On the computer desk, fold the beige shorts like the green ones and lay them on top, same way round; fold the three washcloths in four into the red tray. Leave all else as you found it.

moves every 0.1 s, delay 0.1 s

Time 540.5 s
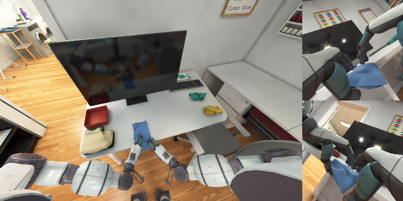C549 R503703305450567555455426550079t521508653i530608655m506608655e637621263 L481701311515566573486575435066t521484653i530397655m506397655e371624257 E495548

L500497492i500505500m500505500
L501497493t500496500i500505500m500505500
L501498492t500497500i500505500m500505500e500500500
L501497493t500497500i500505500m500505500
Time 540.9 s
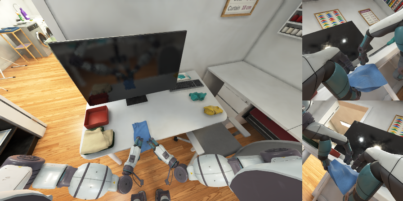C549 R503703305450567555455426550079t521508653i530608655m506608655e637621263 L481700308515566574486575435056t522480653i530404655m506403655e371624256 E495548

L501497493t500497500i500505500m500505500
L501497494t500496500i500506500m500505500
L501497493t500495500i500506500m500505500
L500497494i500506500m500505500
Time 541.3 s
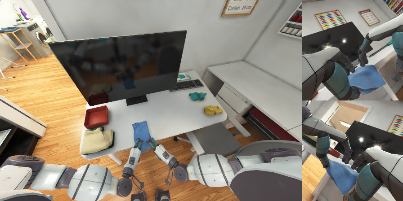C549 R503703305450567555455426550079t521508653i530608655m506608655e637621263 L481699305515566574486575435047t522477653i530410655m506409655e370624255 E495548

L500497494t500495500i500506500m500505500
L500497494i500505500m500505500
L501497495t500495500i500505500m500505500
L500498496t500493500i500505500m500505500
